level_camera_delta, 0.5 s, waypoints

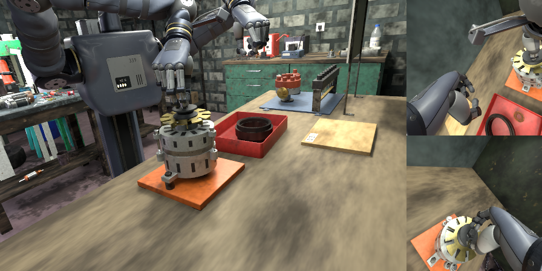R -58 137 573, 0 100 0, -25 0 -97, 27, tips 15 25 124, 23 68 125, 6 68 125, -10 41 63, -21 39 56. L 114 72 711, 0 100 -1, -40 1 92, 7, tips 18 -32 107, 18 -63 108, 6 -43 74, -10 -40 66, -21 -39 60. Camera 345, -3 37 93, 100 9 0

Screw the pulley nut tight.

R500500500500411500501t500500500i500500500m500500500r500500503l500500503 L500500500500500500499t500500500i500500500m500500500r500500500l501500499
